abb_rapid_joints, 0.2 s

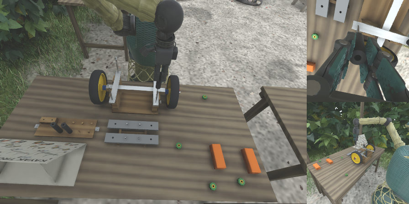R joints 142 23 57 91 -43 -85 -32, 708 -31 339, 0 1 -100, -99 11 0, 19. Torso joints 444. Base. Camera 1142 -130 768, -57 11 -82, 9 99 8
MoveAbsJ [141.8,22.7,57.3,90.7,-43.2,-84.6,-32.2], vmax, fine, tool0;
g_MoveTo 18.5;
Set_torso [444.3];
Set_base [0.0,0.0,0.0];

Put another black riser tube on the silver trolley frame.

MoveAbsJ [141.6,23.0,56.9,91.7,-43.3,-83.2,-31.5], vmax, fine, tool0;
g_MoveTo 9.6;
